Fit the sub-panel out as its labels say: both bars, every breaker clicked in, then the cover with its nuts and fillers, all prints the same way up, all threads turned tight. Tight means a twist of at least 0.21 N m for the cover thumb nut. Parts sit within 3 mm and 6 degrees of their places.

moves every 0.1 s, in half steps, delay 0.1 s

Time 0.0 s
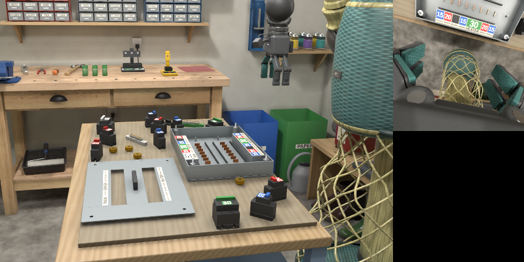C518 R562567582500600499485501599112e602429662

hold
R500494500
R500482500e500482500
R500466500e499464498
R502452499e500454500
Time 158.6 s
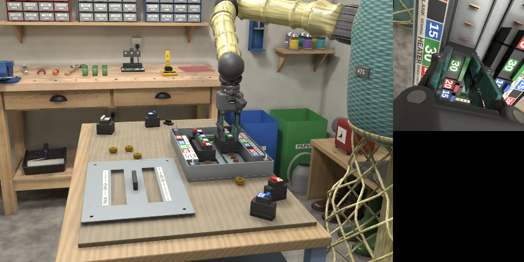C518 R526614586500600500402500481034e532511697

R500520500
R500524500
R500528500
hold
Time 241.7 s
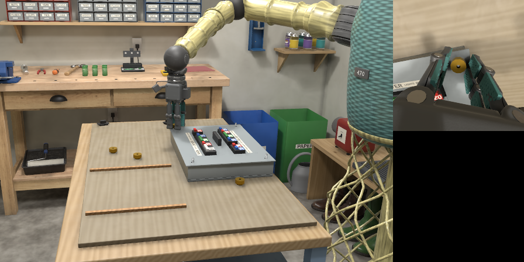C518 R481612612500600499521501598036e541512708

R501498497500396500500
R502498499500396500500e500500500
R499498498500394500500
R500500500500396500500e501504502
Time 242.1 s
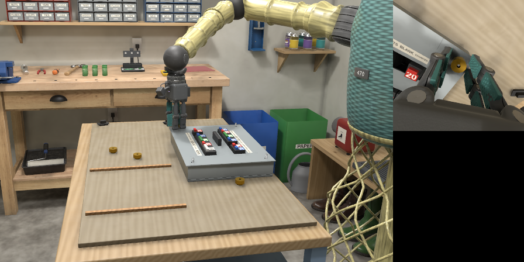C518 R481612612500600499446501584036e541512708

R499498498499396503500
R502500499499396503500e503502503
R502498499500394500500
R502498499500394500500e500502500
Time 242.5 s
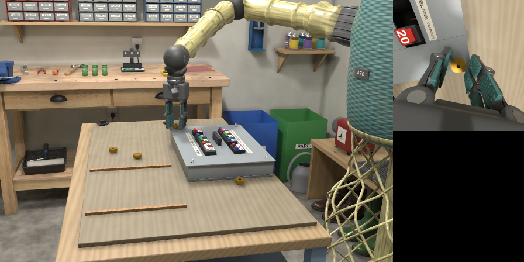C518 R481612612500600499402500522036e541512708

R499498498500396500500
R502502499500396500500e497504499
R500500500501396502500
R500500500501396502500e500500500
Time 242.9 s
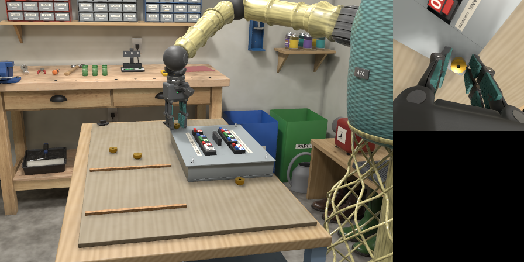C518 R481611612501600500411501455036e541512708

R502498499500396500500
R501498497500396500500e500502500
R501498497498394501500
R502500499500396500500e500500500
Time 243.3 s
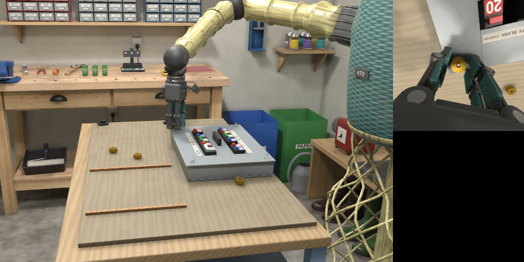C518 R481611612500600500468500405036e541512707

R500498500500396500500
R499498498500408500500e501504502
R499498498500428500486
R502500499500474500500
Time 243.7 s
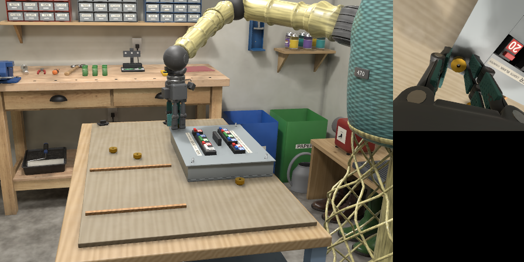C518 R481611612500600500546500411035e541512707

R502500499500524500500
R502500499500566500500
R502500499500592500500e500506500
R502500499500602500496
